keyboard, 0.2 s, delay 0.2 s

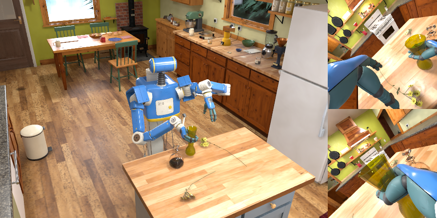R 223 1126 1659, 90 23 -36, -39 9 -92, 2, tips 14 34 121, 21 56 122, 4 47 121. L 317 1021 1790, 0 100 0, -39 0 92, 96, tips 15 12 123, 21 -106 124, 4 -106 125. Base. Camera 1276, 0 47 88, 100 0 0

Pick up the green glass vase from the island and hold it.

R> a23 r26 w7 q1 x2
